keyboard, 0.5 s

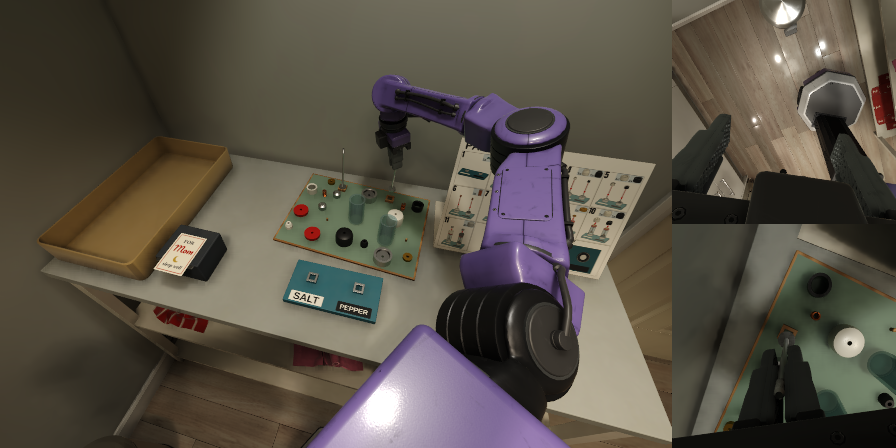R 169 522 675, 20 98 6, 29 0 -96, 9. L -531 223 -147, 0 100 0, 73 0 69, 94. Base. Head -43 50. Camera 681, 0 76 65, 100 0 0

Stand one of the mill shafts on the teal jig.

R> r4 s1 x9
